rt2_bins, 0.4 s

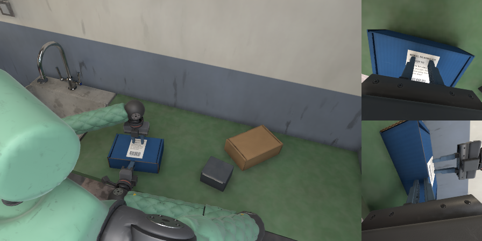R 579 60 63, 96 15 -24, 23 3 97, 12. L 704 79 92, 2 0 -100, 16 -99 0, 32. Base. Camera -113 -320 1111, 70 16 -70, 27 -96 4

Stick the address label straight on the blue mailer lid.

0 128 128 128 128 128 128 226 107 125 127 128 128 128 180 128 128 128
